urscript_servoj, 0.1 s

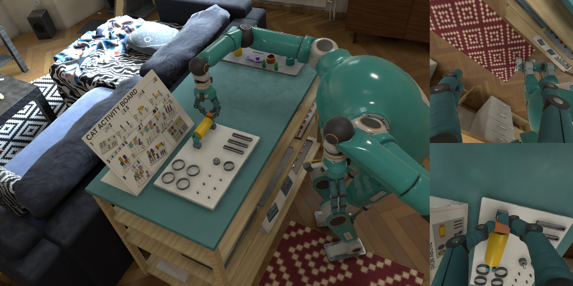R joints 122 58 -72 84 99 -98 -107, 577 -150 898, -1 -1 -100, -95 32 1, 13, tips 0 -18 144, 12 2 145, -12 21 147. L joints 137 132 -62 136 -48 115 -46, 241 378 1007, 0 0 -100, 0 -100 0, 126, tips 0 75 145, 12 -74 147, -12 -74 147. Torso joints 330. Base. Camera 495 1008 1923, 5 -69 -72, -99 8 -14
servoj([2.1331, 1.0134, -1.2599, 1.4718, 1.7354, -1.7141, -1.8615]) # right
rq_move(229) # right
set_thumb([0.000, -0.018, 0.144]) # right
set_index([0.012, 0.002, 0.145]) # right
set_middle([-0.012, 0.021, 0.147]) # right
servoj([2.3922, 2.2961, -1.0882, 2.3692, -0.8355, 1.9984, -0.8046]) # left
rq_move(0) # left
set_thumb([0.000, 0.075, 0.145]) # left
set_index([0.012, -0.074, 0.147]) # left
set_middle([-0.012, -0.074, 0.147]) # left
set_torso([0.330])
set_base([0.000, 0.000, 0.0000])

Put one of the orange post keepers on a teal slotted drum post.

rq_move(255) # right
set_thumb([0.000, -0.017, 0.144]) # right
set_middle([-0.012, 0.019, 0.146]) # right
